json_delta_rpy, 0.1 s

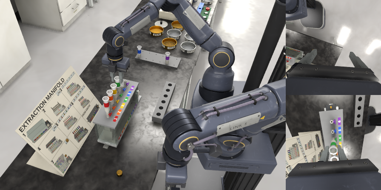R 519 -102 278, 0 0 -100, -97 26 0, 27. L 281 450 432, 0 0 -100, 0 100 0, 110. Base. Camera 334 807 1115, 5 -70 -71, -100 -8 0

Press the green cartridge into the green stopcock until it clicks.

{"right": {"position": {"x": -0.4, "y": -0.1, "z": -3.3}, "grip": 0.00}, "left": {"position": {"x": -0.3, "y": -0.2, "z": 0.2}}}
